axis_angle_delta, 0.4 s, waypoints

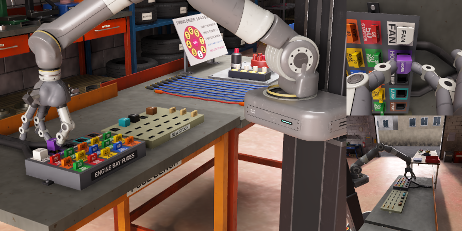R 600 -401 62, 1 -3 -100, 38 -93 3, 23, tips 0 -25 175, 30 95 177, 0 21 178, -30 96 176. Base. Camera 1146 989 563, -55 -79 -29, -82 58 -2

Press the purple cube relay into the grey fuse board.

position: -0.1 0.1 -0.7; rotation: 0.29 -0.95 0.15 0.1; gripper: 0.6; thumb: 0.0 3.7 -1.9; index: 0.0 0.1 -0.1; middle: 0.0 -5.2 -3.3; ring: 0.0 -0.1 0.0
base: 0.0 0.0 0.0
